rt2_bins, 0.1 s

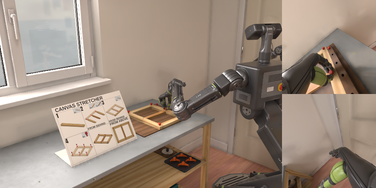R 419 -354 288, 35 71 -61, 80 -57 -21, 96, tips 15 -12 123, 21 106 124, 4 106 125, -13 107 122, -28 104 102. L 505 356 46, 0 0 -100, -96 -29 0, 7, tips 14 -34 124, 24 -56 126, 7 -56 125, -10 -42 56, -22 -41 51. Base. Camera -1043 1278 712, 86 -41 -30, -43 -90 -2

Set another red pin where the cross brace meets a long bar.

0 128 128 128 128 128 128 0 128 128 128 128 128 128 128 128 128 128 128 128 128 128 128 128 128 128 128 128 128 238 127 132 129 128 125 129 128 126 128 128 128 128 128 128 128 128 128 128
